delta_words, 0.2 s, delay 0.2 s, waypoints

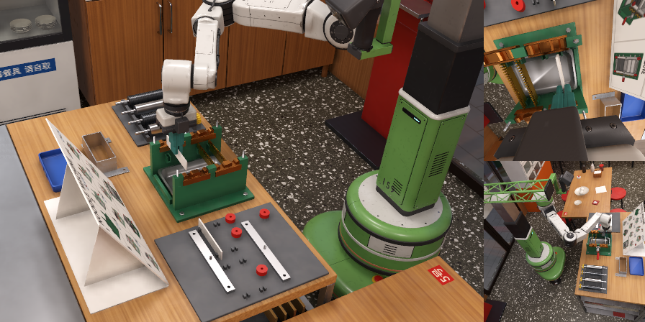R -115 982 1309, 0 100 -1, -88 0 -47, 3. Base. Camera 1953, 4 61 79, 100 -6 0

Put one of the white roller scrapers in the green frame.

R down 3 near 1 tipaway 0 close 3 B500500500
